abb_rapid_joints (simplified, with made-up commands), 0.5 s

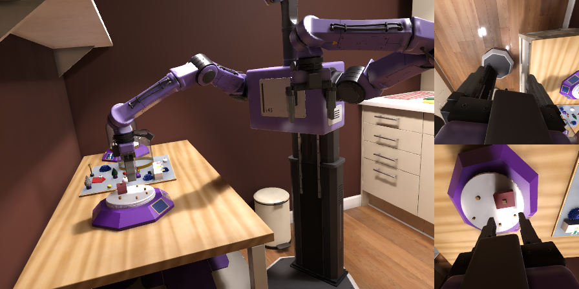R joints 115 -14 -33 63 62 -75 21, 630 -304 117, 0 0 -100, -41 -91 0, 51. L joints 149 68 57 128 79 120 -121, 361 250 303, 0 0 -100, 71 -71 0, 94. Torso joints 758. Base. Camera 1110 671 459, -66 -71 -24, -71 70 -10
T_ROB_R: MoveAbsJ [115.1,-13.8,-33.5,63.3,61.5,-75.0,20.8], v10, fine, tool0;
T_ROB_R: g_MoveTo 50.9;
T_ROB_L: MoveAbsJ [149.1,68.3,57.4,127.6,79.1,119.5,-120.5], v10, fine, tool0;
T_ROB_L: g_MoveTo 94.0;
Set_torso [758.2];
Set_base [0.0,0.0,0.0];

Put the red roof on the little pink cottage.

T_ROB_R: MoveAbsJ [115.7,-13.8,-32.7,63.9,60.6,-74.7,21.0], v10, fine, tool0;
T_ROB_L: MoveAbsJ [149.2,68.5,57.3,127.7,79.0,119.6,-120.7], v10, fine, tool0;
Set_base [0.0,0.0,0.7];
